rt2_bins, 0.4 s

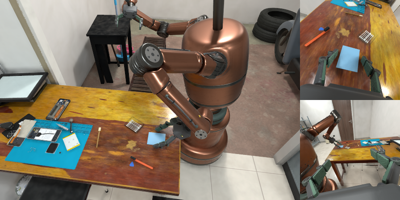R 604 -125 291, -11 96 -27, 98 15 13, 138. L 343 500 21, 72 0 -70, 0 -100 0, 90. Camera 316 1023 842, 9 -68 -72, -99 -13 0

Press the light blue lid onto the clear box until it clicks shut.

0 128 128 128 128 128 128 0 128 128 128 128 128 128 141
